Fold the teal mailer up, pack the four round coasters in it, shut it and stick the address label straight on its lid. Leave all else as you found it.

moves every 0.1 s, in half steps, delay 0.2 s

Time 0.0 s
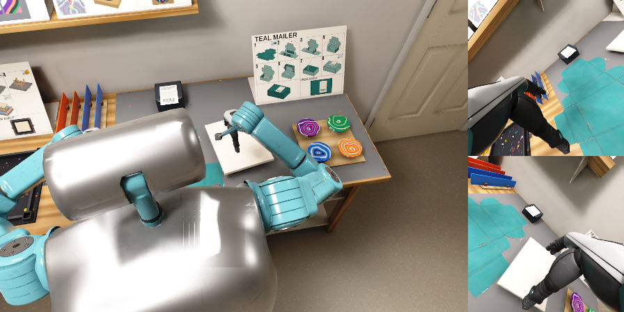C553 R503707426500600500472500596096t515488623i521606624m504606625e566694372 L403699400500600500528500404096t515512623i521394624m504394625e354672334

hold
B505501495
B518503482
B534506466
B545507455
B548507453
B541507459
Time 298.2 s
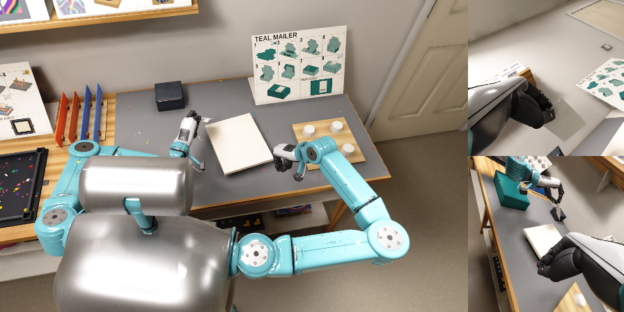C553 R544725405500600500432500573000t514542624i522551626m504551625e593682325 L475717446524547585488588455000t515461623i521449625m505449624e387708403

hold
hold
hold
B497500504
B491499515
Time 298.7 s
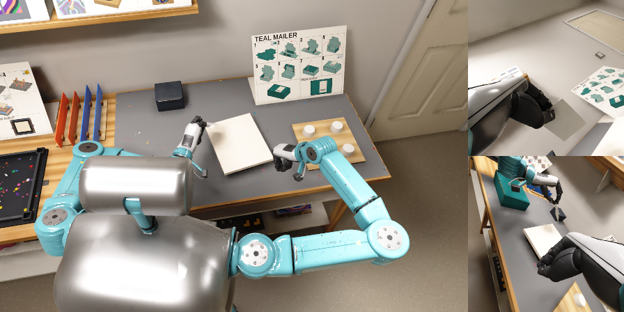C553 R544725405500600500432500573000t514542624i522551626m504551625e593682325 L476717445524547585487588455000t515461623i521449625m505449624e388709403

B481497531
B472496546
B465495557
B461494565
B459493569
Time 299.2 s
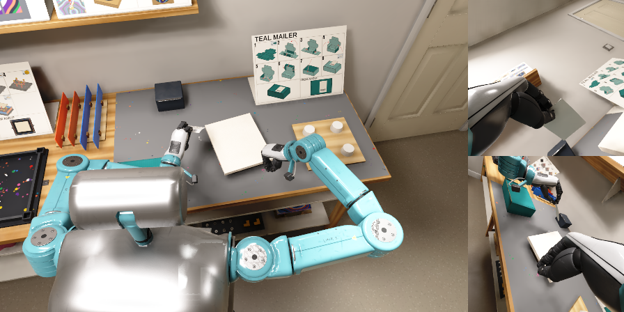C553 R527725404500600500421500562000t514542624i522551626m504551625e589682331 L454717433511547588495588453000t515461623i521449625m505449624e376709382

B459492568
B463493562
B469495552
B476497540
B485498525
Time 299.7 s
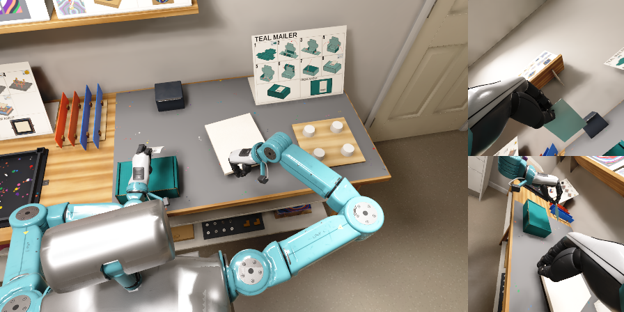C553 R506724398500600500410500543000t514542624i522551626m504551625e581682342 L428717411492547588505588453000t515461623i521449625m505449624e362709340

B494499510
hold
hold
hold
hold
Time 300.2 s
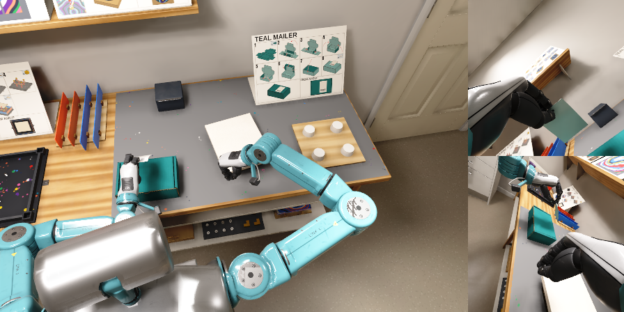C553 R502725397500600500408500539000t514542624i522551626m504551625e579682343 L423717406488547587507588453000t515461623i521449625m505449624e360709332

hold
R493500505
R459500521500496500500
R421500540500492500500 L500504500
R400500552500490500500 L505522504t500494498m500504498
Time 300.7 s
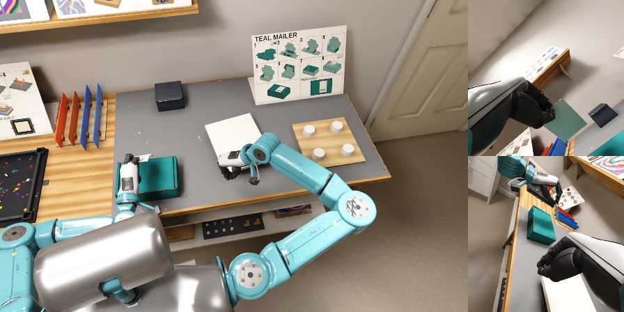C553 R498724398500600500408500538000t514542624i522551626m504551625e577681346 L423717406488547587507588454000t515461623i521449625m505449624e360709332

R397498554500490500500 L509540506500498500500
R398498553500490500500t501502499 L509548506
R398500553500490500500i500498499e408486571 L503548508e513520498
R398500553503492501500 L499542503e508514497
R398498553503492501500 L499534496
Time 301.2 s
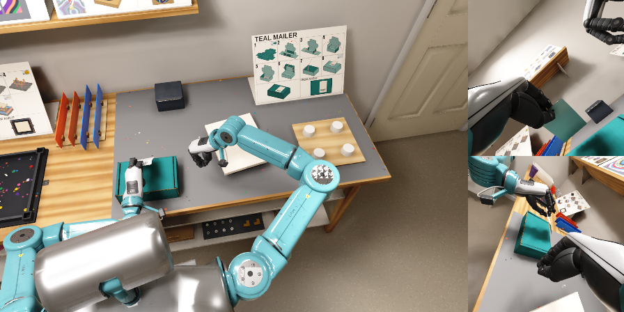C553 R472724412500600499404501530000t514542624i522551626m504551625e555678368 L425726407487547587507588454000t515461623i521449625m504450624e363714331

R399498550501490502500 L500528490
R400500552501490502500 L500526490
R409512548503492501500 L502522492
R425522539502494499500 L502522492
R457536525 L503520491
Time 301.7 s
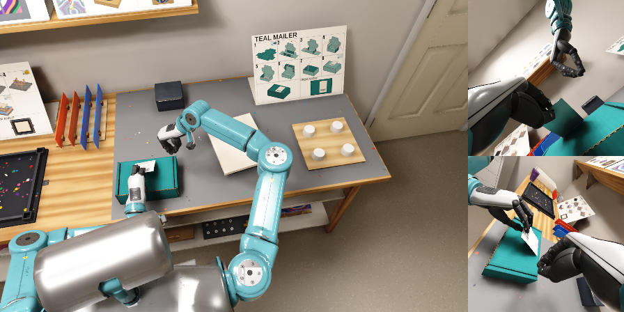C553 R444726426500600499402500521000t514542623i522551626m504551625e527679380 L425734405487547587507588454000t515461623i521449625m504450624e364718330

R484546511503498501500 L500518490
R499538503 L503518491
R503522501501500502500 L502518492e503504501
R500508500t501503500i499497499e503498501 L501512494
R500504500
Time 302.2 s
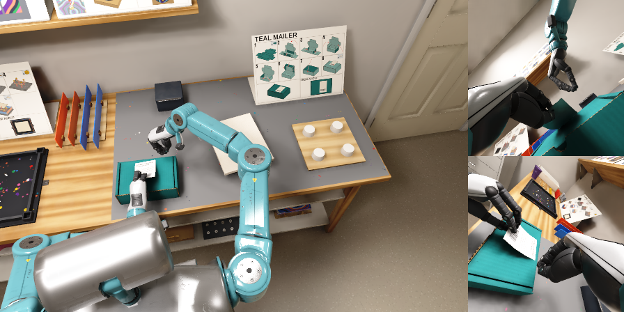C553 R440734428500600500402500520000t514542623i522551626m504551625e519684381 L425739403487547587507588454000t515461623i521449625m504450624e365720328

hold
Rt501503499
hold
hold
hold
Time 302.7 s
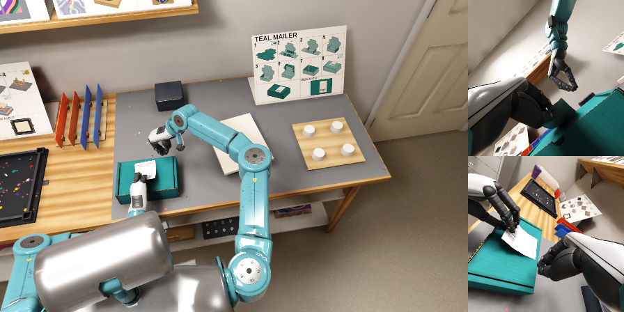C553 R440734428500600500402500520000t514542624i521551626m504551625e519684381 L425739403487547587507588454000t515461623i521449625m504450624e365720329

L501500502
hold
Ri500497499
hold
Rt501502499
hold
R491504497 L500500500500502500500
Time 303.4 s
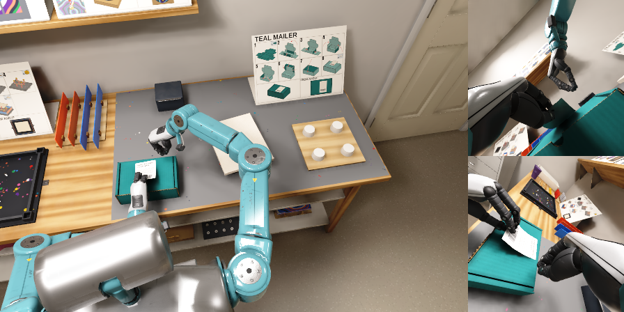C553 R440734428500600500402500520000t514542624i522551626m504551625e519684381 L425739403487547587507588454000t515461623i521449625m504450624e365720329

R477512491 L497500499500504500500
R466518487500498500500 L497500499500506500500
R462520487 L497500499500508500500
R470516489 L497500499500506500500
R485508493
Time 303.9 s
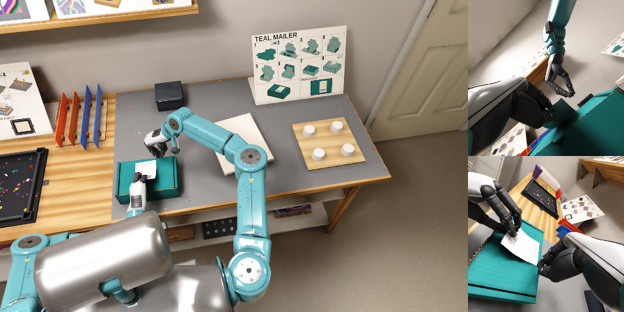C553 R434737426500600500402500519000t514542623i522551626m504551625e515685381 L425739403490547588505588453000t515461623i521449625m504450624e363720328

hold
hold
hold
R474510494 L500500500500502500500
R448520485 L503500501500504500500
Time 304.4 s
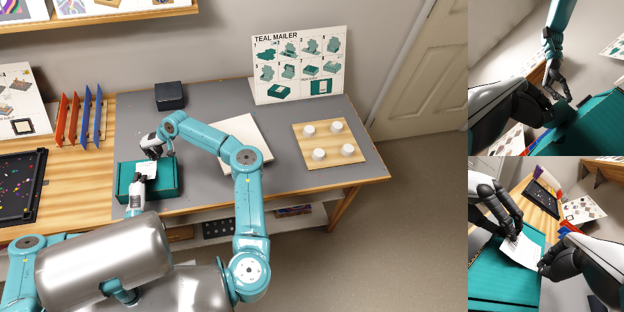C553 R432738425500600500402500519000t514542623i522551626m504551625e514686381 L425739403492547588505588453000t515461623i521449625m504450624e363719328

R446526481
R465524488
R484524494e483506497
R495522496
R499520496 L500500500
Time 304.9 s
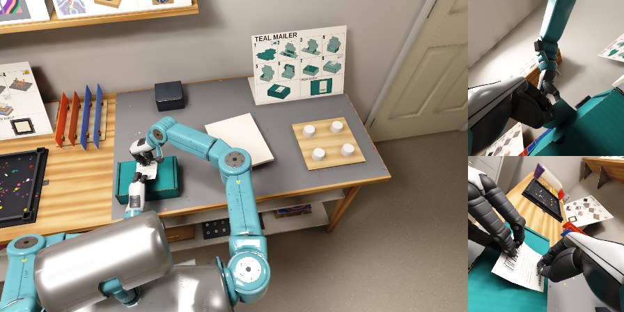C553 R422745422500600500402500519000t514542623i522551626m504551625e505689381 L425739403493547588504588453000t515461623i521449625m504450624e362719328

R501520497
Rt503516494i498489495m501496497
Rt505529486i497480490m501491495
R502518499t506535481i497476487m501489494
hold
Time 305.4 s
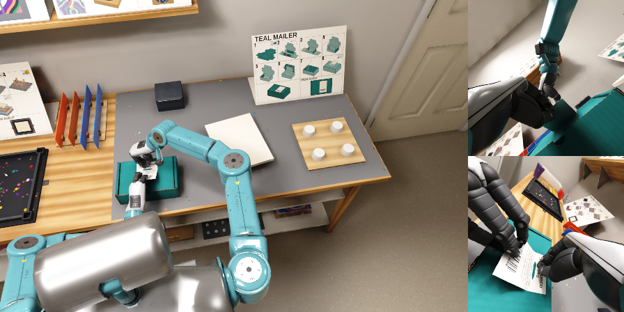C553 R422746422499600500402499519000t513545623i521548625m504550624e505689380 L425739403493547588504588453000t515461623i521449625m504450624e362719328

hold
R507518500 Lt500497499i500502499m500502499
R507520500 Lt500501500i500501500m500501500
L501502497i500499500m500499500
L501504494t500502500i500498500m500498500
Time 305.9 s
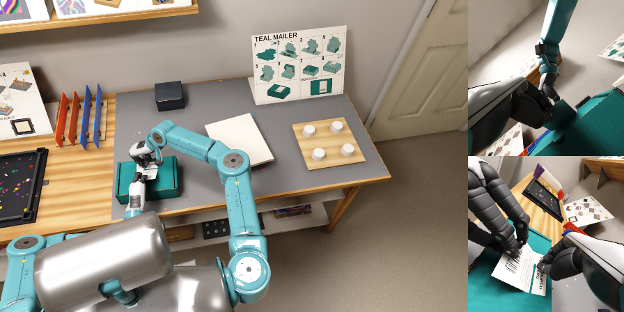C553 R422746422498600501402498519000t513547622i521548625m504550624e505689380 L425739403493547588504588453000t516463624i521449625m504450624e362719328

L502504492t500502500i500497500m500497500
L500502490t500502500i500496500m500496500
Rt507528484i498480489m501491495 L503502486t500504500i500492501m500492501
Rt507529483i497479488 L504502481t499504500m500492501
Rt507531481i497478487m500490494 L506500474t499503499i500494500
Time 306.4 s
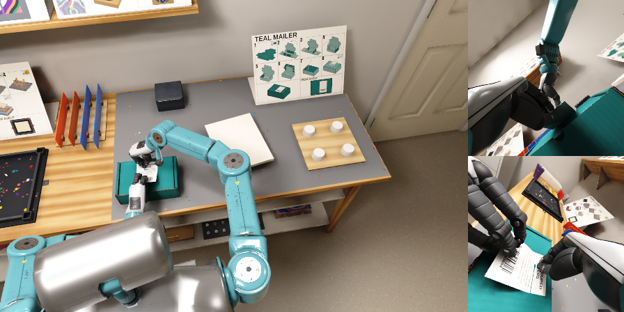C553 R422746422499600500402498519000t513546622i521548625m505550624e505689380 L425740401493547588504588453012t516470625i521443625m504443624e362720327

R506520501 L507498471t499501499i500497500
Rt507531482i497479488 L507498468t500500499
Ri497481489 L508500470e499502498
L507500478t500499499
Rt508528484m503491496 Lt500498499
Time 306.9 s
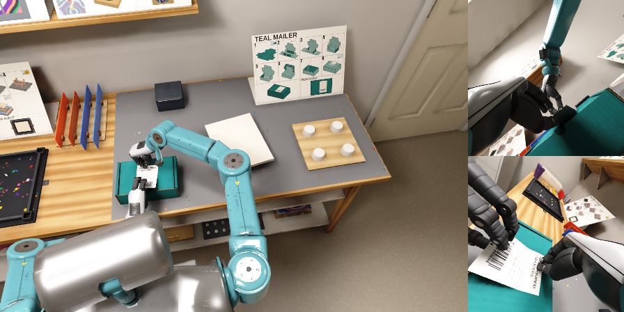C553 R422746421499600500402499519000t512549621i521544623m502550623e505689380 L426740395493547588504588454019t515472624i521439625m504439625e361721325

hold
Lt500498500
Rm501490495
hold
Rt506522488i498486492m500492496 L499502503t500496500i500504500m500504500
